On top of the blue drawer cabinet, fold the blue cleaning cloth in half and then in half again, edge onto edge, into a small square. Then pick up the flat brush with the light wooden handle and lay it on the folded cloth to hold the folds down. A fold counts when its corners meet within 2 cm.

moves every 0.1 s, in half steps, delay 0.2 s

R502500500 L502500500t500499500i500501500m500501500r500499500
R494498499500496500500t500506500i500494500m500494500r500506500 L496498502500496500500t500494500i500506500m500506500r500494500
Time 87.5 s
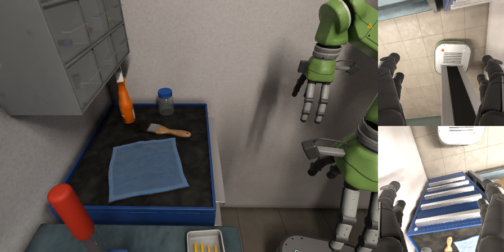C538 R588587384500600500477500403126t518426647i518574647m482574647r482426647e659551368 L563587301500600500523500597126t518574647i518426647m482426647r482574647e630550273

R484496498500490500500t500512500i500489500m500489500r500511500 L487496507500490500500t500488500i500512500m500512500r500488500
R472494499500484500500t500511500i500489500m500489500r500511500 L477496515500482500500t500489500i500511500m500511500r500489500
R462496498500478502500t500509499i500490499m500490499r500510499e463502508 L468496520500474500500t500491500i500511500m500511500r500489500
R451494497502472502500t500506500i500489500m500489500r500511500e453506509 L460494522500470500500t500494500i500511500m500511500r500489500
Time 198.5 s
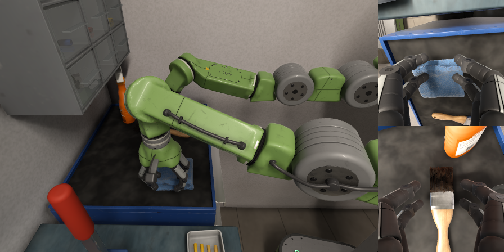C538 R462614405446583516528499596063t518460647i518539646m482540647r482460646e573569383 L483612334507599508400506505040t518528647i518472647m482471647r482529647e551560302

L506502497504482496500
L506500497502488498500
hold
L506500497500498500500
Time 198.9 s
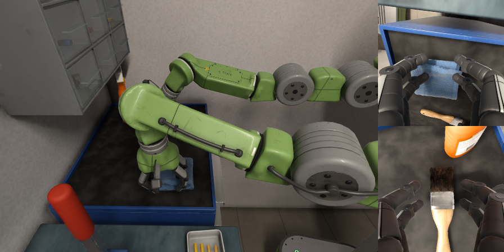C538 R462614405447583516528499596063t518460647i518539646m482540647r482460646e573569383 L483613334509599511401510493040t518528647i518472647m482471647r482529647e550561301

hold
hold
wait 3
L508496497
hold
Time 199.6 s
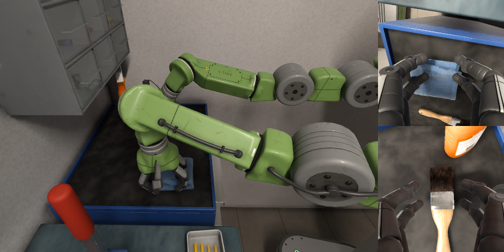C538 R462614405447583516528499596063t518460647i518539646m482540647r482460646e573569383 L483613334509599511401510492040t518528647i518472647m482471647r482529647e550561301

hold
hold
L508504499502494500500
L512510501502488498500
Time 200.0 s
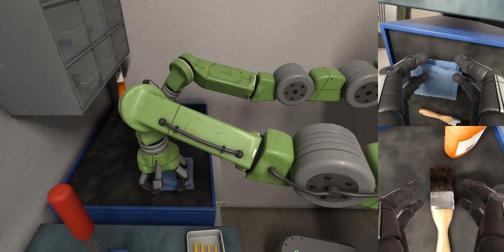C538 R462614405446583516528499596063t518460647i518539646m482540647r482460646e573569383 L483613333509599511401510493040t518528647i518472647m482471647r482529647e551561301

L516516502502484498500
L515514504500480498500
L514514502500482498500
L510512501500488498500
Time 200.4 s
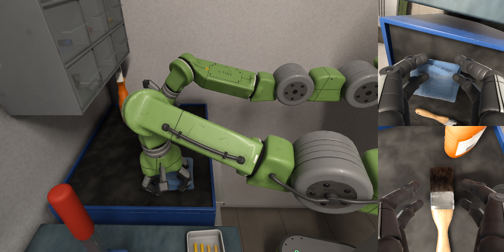C538 R462614405447583516528499596063t518460647i518539646m482540647r482460646e573569383 L485616334509599513402511482040t518528647i518472647m482471647r482529647e552566301

L510516499
L508516499500498500500
L506518499
L504516500
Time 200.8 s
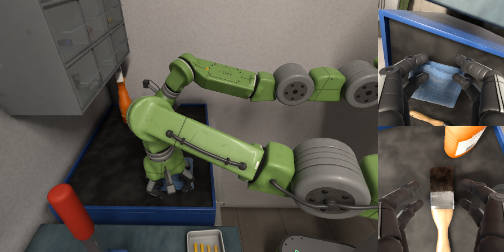C538 R462614405447583516528499596063t518460647i518539646m482540647r482460646e573569383 L486620335509599513404512476040t518528647i518472647m482471647r482529647e553569301

L504510500
L506506497m500501499r500500499
Lr500501500
hold
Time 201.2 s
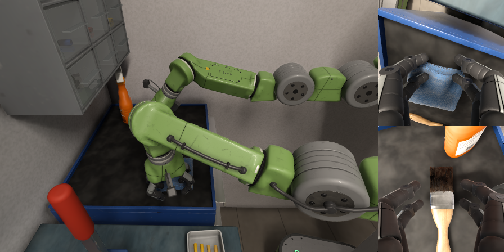C538 R463614405446583516528499596063t518460647i518539646m482540647r482460646e573569383 L486621335508599513404511476040t518528647i518472647m482471647r482528646e553570301

L506504497500500500500
L508504497497500510500
L510502499492500521500
L510498499491498525500r500502501
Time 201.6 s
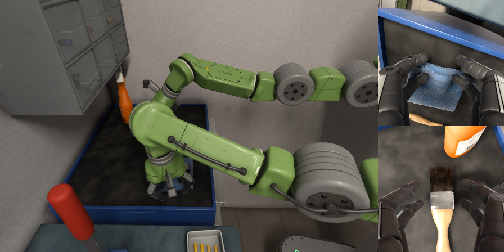C538 R462614405447583516528499596063t518460647i518539646m482540647r482460646e573568383 L486621335505599513403508476040t518528647i518472647m482472646r482527646e555573300

L508496499493498525500t500502500i500498500m500498500r500503501
L506496497494496521500r500503501
L504498496494492515500t500502500i500497500m500496501r500504501
L502498496497490508500m500496501r500502500
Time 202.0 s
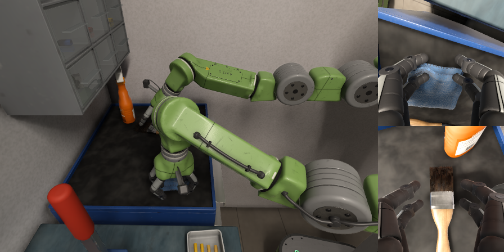C538 R463614405446583516528499596063t518460647i518539646m482540647r482460646e573568383 L487621335488599508404490474043t518530647i518471647m482472646r482530647e562584301

L502500496498492502500t500501500m500496501
hold
hold
L502502498503498490500
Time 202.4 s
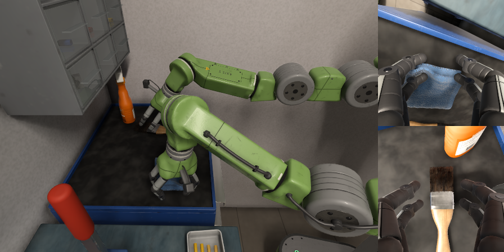C538 R462614405446583516528499596063t518460647i518539646m482540647r482460646e572568383 L486620334484599506406487469046t518531647i518469647m482469646r482532647e563585302

L500504496506496479500
L498504496508498477500
L500504496506500481500
L502504498504500485500
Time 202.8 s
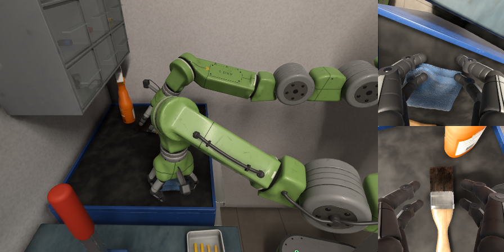C538 R462614405446583516528499596063t518460647i518539646m482540647r482460646e573568383 L486621334496599509405499467046t518531647i518469647m482468647r482532647e558579301

L504502498505500489500
L504502498503500492500
L504502498503500494500
hold
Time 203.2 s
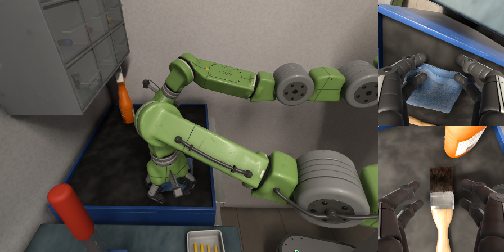C538 R462614405446583516528499596063t518460647i518539646m482540647r482460646e573569383 L486622334505599512406509468046t518531647i518469647m482468647r482531647e555574300

hold
Lr500499500
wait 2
L506502499500500496500m500499501
Lt500503500i500498500m500497501r500503500
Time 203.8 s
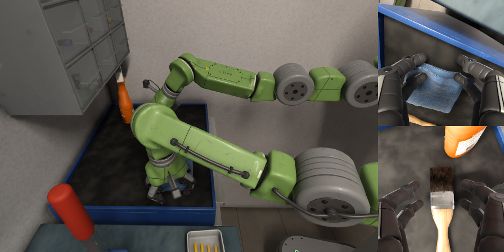C538 R462614405446583516528499596063t518460647i518539646m482540647r482460646e573569383 L486622334506599514406510468046t518531647i518469647m482468647r482531647e554573300

L506502499500504498500m500497500
L508502497500508500500i500498500m500497500r500504500
L510502497500508500500t500503500i500497500m500495500r500506500
L510502497498508500500t500503500m500494500r500506500
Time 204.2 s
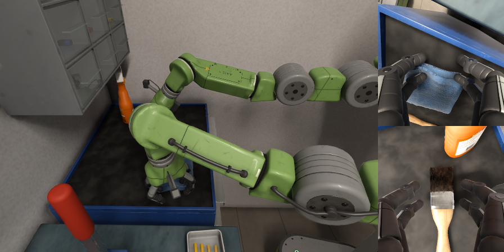C538 R462614405446583516528499596063t518460647i518539646m482540647r482460646e573568383 L486622334508599514406512469050t518533647i518467647m482467647r482532646e554572300

L508502497498508502500t500505500i500496500m500492500r500508501
L508502497500508502500r500507501
L510502497500508500500t500504500i500496500m500491500r500509501
L510502497498506500500t500504500m500492500r500509500
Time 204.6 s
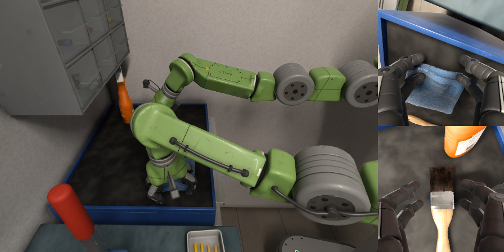C538 R462614405446583516528499596063t518460647i518539646m482540647r482460646e573568383 L487622334508599513404511474057t518537647i518464647m482464647r482535646e554573300

L506502497498504500500t500502500m500493500r500508500
Lr500507500
L504502498t500499500m500497500
Lm500499500
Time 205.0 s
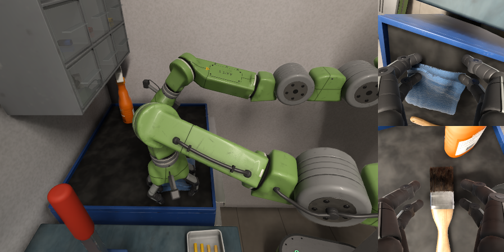C538 R463614405446583516528499596063t518460647i518539646m482540647r482460646e573568383 L488622334508599512403511478063t518540647i518461647m482457646r482540646e555573300

Lr500505501
L504500498m500501500
L504488498
L504476498r500504501
L502470496500502502500m500501501
L499470494498504504500m500502500r500497500
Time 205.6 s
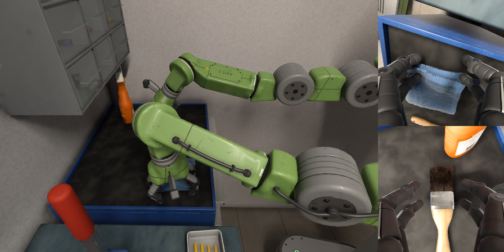C538 R462614405446583516528499596063t518460647i518539646m482540647r482460646e573568383 L488621334509599512403511478062t518540647i518461647m482458646r482544647e555572300

L497472488499508508500r500495499
L492476485497514512500m500502500
L488476479496518515500
L485476475494522519500r500499500
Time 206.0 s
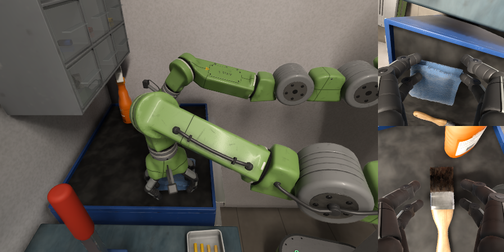C538 R462614405446583516528499596063t518460647i518539646m482540647r482460646e573569383 L486615332505599511402507482062t518539647i518461647m482460646r482541647e555571300

L485478475496520519500
L486480479496518515500
L490484483497514510500
L495490489497510508500
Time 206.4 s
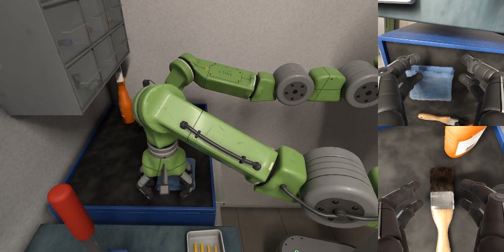C538 R462614405447583516528499596063t518460647i518539646m482540647r482460646e573569383 L482611327494599508400494496062t518539647i518461647m482461647r482540646e556572298

L499494494
hold
hold
hold
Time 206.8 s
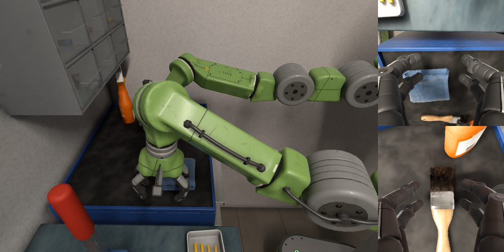C538 R462614405447583516528499596063t518460647i518539646m482540647r482460646e573569383 L481609326490599507401490503062t518539647i518461647m482461647r482540646e557572298

hold
hold
L502498498
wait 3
R506510499498498502500 L522496502500500504500t500494500i500506500m500506500r500494500
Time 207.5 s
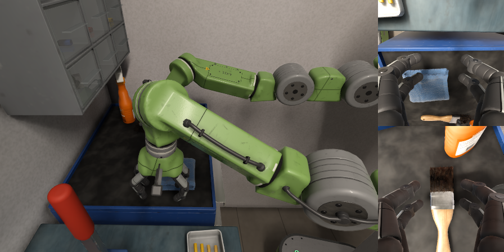C538 R462614405447583516528499596063t518460647i518539646m482540647r482460646e573569383 L480609326490599507401490503062t518539647i518461647m482461647r482540646e557572298

R506520497498496502500 L545490505501500510500t500489500i500511500m500511500r500489500
R506524499 L567486507502500514500t500492500i500507500m500508500r500492500
R504520500 L583480507500500516500t500496499i500507499m500507499r500493499
R506520497 L599482501500500518500t500498500i500502500m500502500r500499500
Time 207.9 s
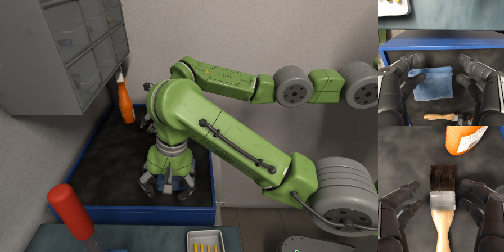C538 R462618405446583514526500597063t518460647i518539646m482540647r482460646e573571383 L488607326483598508401483502046t518531647i518469647m482469647r482532646e564579297

R504516498t500503500i500497500m500497500r500503500 L604482493500500520500i500502500m500502500r500498500
R504510498t500508500i500492500m500492500r500508500 L604486477500500520500t500493499i500509498m500509498r500491499
Rt500512500i500488500m500488500r500512500 L599490463500500518500t500498500i500502500m500502500r500499500
Rt500512500i500488500m500488500r500512500 L584494459500500516500t500497500i500504500m500504500r500497500
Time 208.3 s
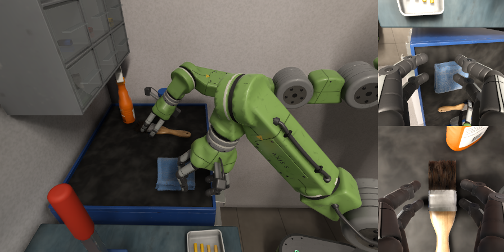C538 R463621405445583514526500597057t518463647i518537646m482538647r482463646e573572383 L508603325468594508405468502038t518527646i518473646m482473646r482528646e584591294

Rt500512500i500488500m500487500r500512500 L570496462500500514500t500502501i500497501m500497501r500502501
Rt500501500i500499500m500496499r500502500 L551500468499500510500
Rt500502498i500495498m500489497r500508497 L536500478499500506500
R502504500t500506497i500490496m500482495r500516495 L519500488
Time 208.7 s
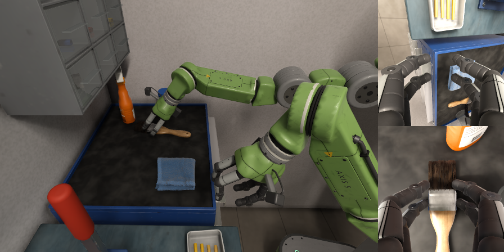C538 R463621405445583515526500597032t518476647i518524647m482533648r482470647e573571383 L523602317457590509410457502036t518527647i518474647m482474646r482527647e599599287

Rt500510496i500485495m500478494r500520494 Le529474487
hold
Rt500503499i500495498
Ri500499500 Le523474489
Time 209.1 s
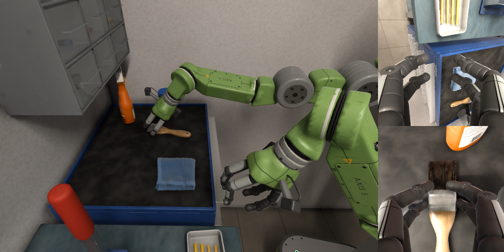C538 R463621405446583515526500597012t518484643i518512642m482532646r482471646e573571383 L525602316456590508410456502038t518527647i518473647m482473646r482527647e602600286

L502500500
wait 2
L500500500
hold
L500500500
hold
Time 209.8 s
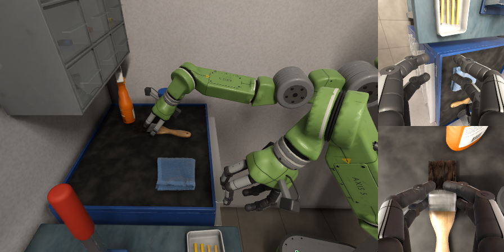C538 R463621405446583515526500597010t518485643i518511642m482532646r482471646e573571383 L525603316457590508410456502038t518527647i518473647m482473646r482527647e602600286

Le523474487
Le523474487
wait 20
R505482493
R507462487
R506444479
R511442473500498500500
R514450460500490500500
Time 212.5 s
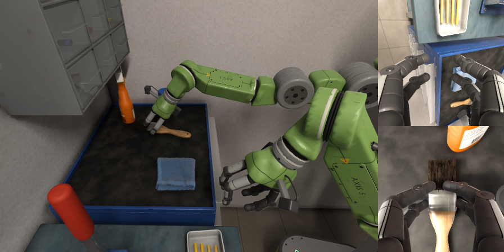C538 R463617404446583514526500597010t518485643i518511642m482532646r482471646e574571382 L524603316457590508410456502038t518527647i518473647m482473646r482527647e602600286

R518466448502482500500
R521480431502474500500
R523490419502468500500
R524494411502466500500
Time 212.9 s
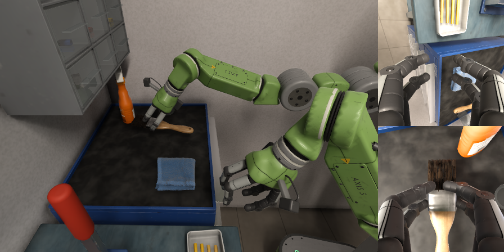C538 R466608394444582510517499599010t518485643i518511642m482532646r482471646e576574378 L524603316457590508410456502038t518527647i518473647m482473646r482527647e602600286

R526494411504466500500
R526494411504466500500
R526496411502466500500
R524494411502466502500
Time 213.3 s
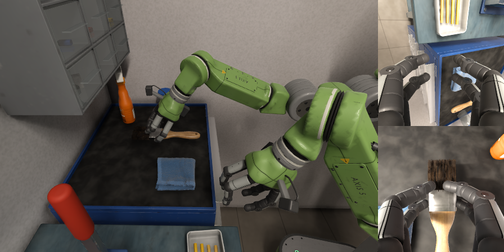C538 R470607376443582498493497600010t518485643i518511642m482532646r482471646e580579372 L524603316457590508410456502038t518527647i518473647m482473646r482527647e602600286

R525496413502466502500
R524496421502468500500
R521500431502470500500
R518504442502476500500
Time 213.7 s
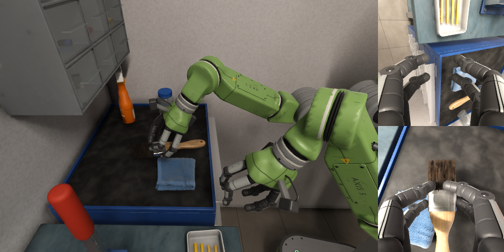C538 R475606357444582486469495595010t518485643i518511642m482532646r482471646e583581367 L524603316457590508410456502038t518527647i518473647m482473646r482527647e602600286

R515510450500482500500
R512512458500486500500
R511514469500490500500
R508510485500494500500
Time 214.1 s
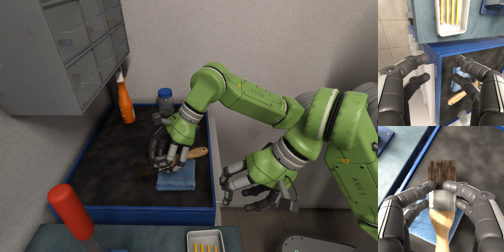C538 R478608344447582478454493588010t518485643i518511642m482532646r482471646e584583364 L524603316457590508410456502038t518527647i518473647m482473646r482527647e602600287

hold
R502498502
hold
R502498500
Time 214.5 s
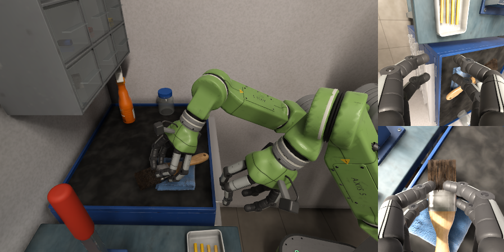C538 R479610341448582476450493587010t518485643i518511642m482532646r482471646e584583363 L524603316457590508410456502038t518527647i518473647m482473646r482527647e602600286

hold
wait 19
R502506502
R502516502
R502520502
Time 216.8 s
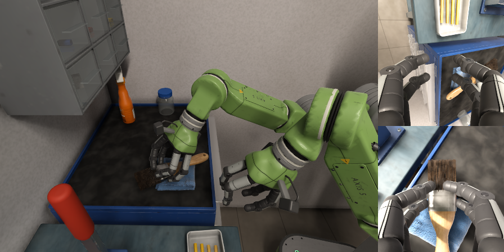C538 R479610341448582476450493587010t518485643i518511642m482532646r482471646e584584363 L524603316457590508410456502038t518527647i518473647m482473646r482527647e602600286

R502520500
R500518502502502500500
R500516502
R502508500
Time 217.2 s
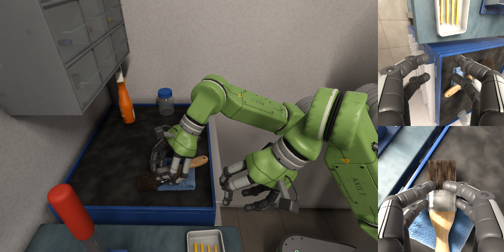C538 R479614341448582477450493587010t518485643i518511642m482532646r482471646e585585363 L524603316457590508410456502038t518527647i518473647m482473646r482527647e602600286

hold
Rt500494502i500507502m500486497r500512497
Rt500484503i500519504m500498499r500499499
Rt500478503i500527504m500507500r500490500
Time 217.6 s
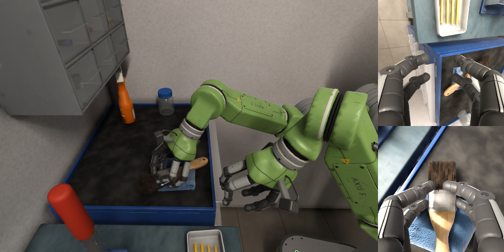C538 R479616341448582478451493587011t518484643i518511642m482532646r482471646e585586363 L524603316457590508410456502038t518527647i518473647m482473646r482527647e602600286

Rt500482502i500522503m500508501r500490501
Rm500508501r500491501
Ri500505500m500503500r500496500
Rr500499500
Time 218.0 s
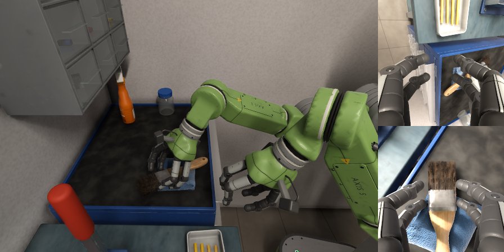C538 R479616341448582478451493587059t518462647i518537647m482538647r482462647e585586363 L524603316457590508410456502038t518527647i518473647m482473646r482527647e602600286

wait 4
R502498502
hold
hold
R502498502
hold
R502496502
R504482502
R510466501
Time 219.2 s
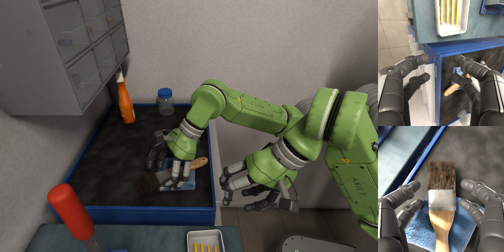C538 R479616342448582478451493587064t518460647i518540647m482540647r482460647e585586363 L524603316457590508410456502038t518527647i518473647m482473646r482527647e602600287

R523454504
R535452506
R553454508
R568456511
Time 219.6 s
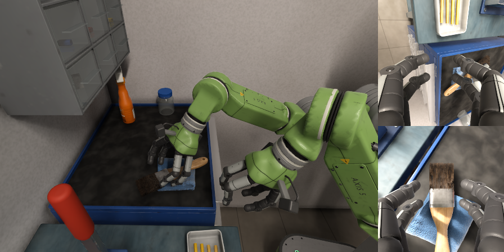C538 R481609342448582478451493587064t518460647i518540647m482540647r482460647e587585364 L524603316457590508410456502038t518527647i518473647m482473646r482527647e602600286

R578458514
R580458513
R574464512
R562468511
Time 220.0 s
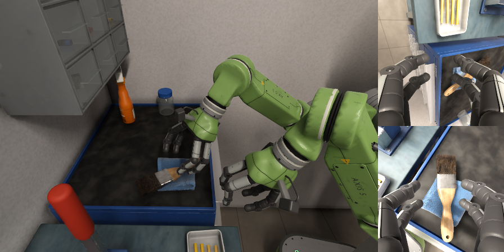C538 R495600345447582478451493587064t518460647i518540647m482540647r482460647e595589365 L524603316457590508410456502038t518527647i518473647m482473646r482527647e602600286

R547478509
R533484504
R518492502
hold
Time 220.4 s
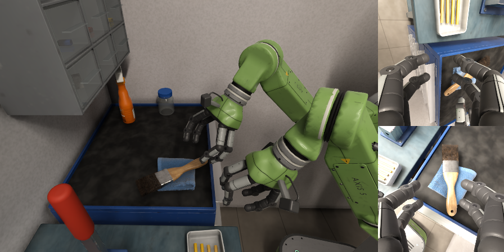C538 R507594347447582478451493587064t518460647i518540647m482540647r482460647e601590366 L524603316457590508410456502038t518527647i518473647m482473646r482527647e601600287

hold
hold
hold
hold
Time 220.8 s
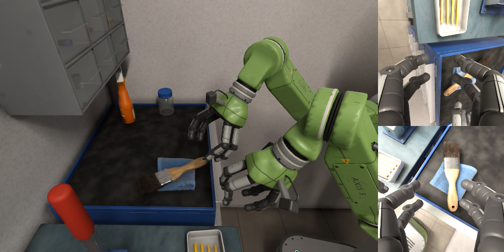C538 R508594347448582478451493587064t518460647i518540647m482540647r482460647e601590366 L524603316457590508410456502038t518527647i518473647m482473646r482527647e601600287

hold
hold
hold
hold
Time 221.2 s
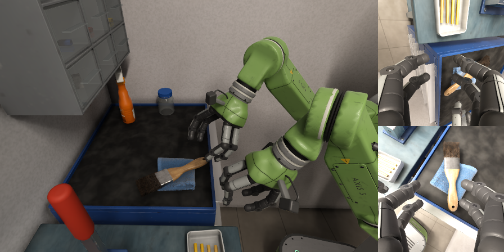C538 R508594347448582478451493587064t518460647i518540647m482540647r482460647e601590366 L524603316457590508410456502038t518527647i518473647m482473646r482527647e601600287

hold
hold
hold
hold
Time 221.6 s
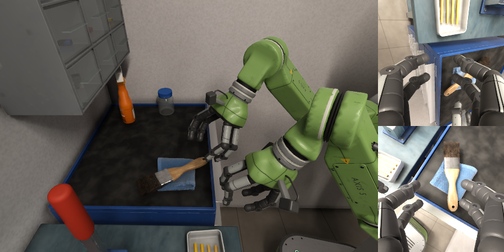C538 R508594347448582478451493587064t518460647i518540647m482540647r482460647e601590366 L524603316457590508410456502038t518527647i518473647m482473646r482527647e601600287

done
